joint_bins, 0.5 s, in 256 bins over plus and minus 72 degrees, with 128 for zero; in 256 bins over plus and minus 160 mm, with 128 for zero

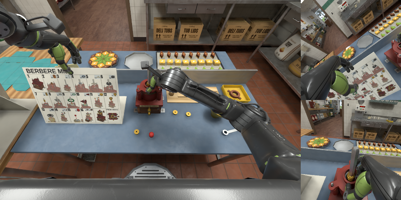R joints 52 25 -62 113 24 -81 95, 503 11 174, 12 50 -86, 97 -25 -1, 30, tips 16 16 108, 16 79 110, 6 45 62, -10 43 56, -22 41 51. L joints 116 70 -94 123 79 -80 54, 443 275 342, 0 0 -100, -100 0 0, 42, tips 15 -18 125, 24 -75 126, 6 -75 125, -9 -40 66, -21 -39 60. Torso joints 459. Base. Head 0 54. Camera 96 2 618, 58 0 -81, 0 -100 0

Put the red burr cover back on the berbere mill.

134 127 132 130 134 121 127 82 127 127 129 128 129 129 128 128 130 128 127 129 128 128 129 128 128 128 128 128 128 128 113 128 128 128 128 128 128 128 128 128 128 128 128 128 128 128 128 128 128 128 128 128
